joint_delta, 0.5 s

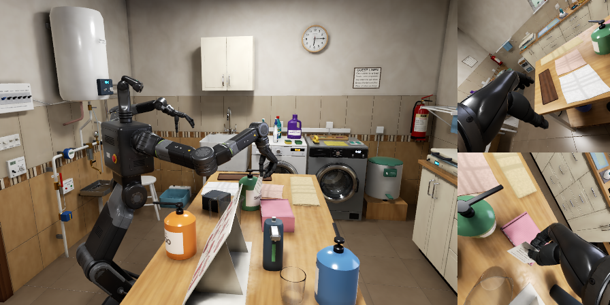R joints 61 74 -39 81 72 -95 21, 425 -549 1101, -32 13 -94, 87 -35 -35, 0, tips 15 43 124, 21 54 125, 5 53 126, -13 49 121, -28 51 109. L joints 122 68 -99 118 94 -52 20, 450 201 1233, 21 -15 -97, -79 55 -26, 94, tips 15 8 124, 21 -101 125, 4 -101 126, -13 -101 122, -28 -101 104. Torso joints 373. Base. Camera -566 -1540 1537, 61 76 -23, 78 -62 -1

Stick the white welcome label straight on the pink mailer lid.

R509421479334416507586500t500510496i499493497m500496498r500501500l500501500 Lt500500500i500499500m500500500r500500500l500500501 B500500500
